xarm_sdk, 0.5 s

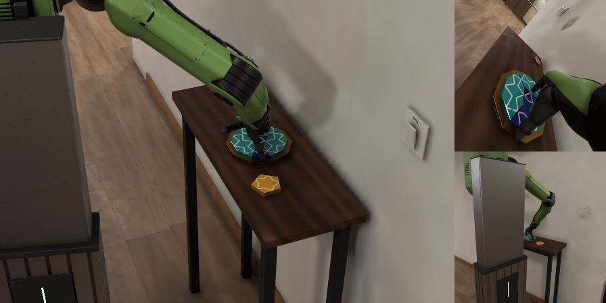R 277 -551 33, 8 -25 -96, 99 -6 10, 64, tips 15 -7 125, 15 99 126, 6 45 63, -10 43 56. Base. Camera -1343 -252 1209, 80 -10 -59, -13 -99 0
arm.set_servo_cartesian([277.3, -550.6, 33.0, 174.1, 14.1, 85.1])
arm.set_gripper_position(569)
arm.move_thumb(14.9, -7.1, 124.5)
arm.move_index(14.9, 99.4, 125.6)
arm.move_middle(6.3, 44.8, 62.8)
arm.move_ring(-10.0, 42.9, 55.7)
base.move(0.0, 0.0, 0.0)

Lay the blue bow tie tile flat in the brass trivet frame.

arm.set_servo_cartesian([279.6, -546.7, 78.6, 179.5, 14.0, 86.6])
arm.set_gripper_position(634)
arm.move_thumb(14.9, -12.1, 122.6)
arm.move_index(14.9, 104.6, 124.0)
arm.move_middle(6.3, 43.9, 73.0)
arm.move_ring(-10.0, 40.5, 65.0)
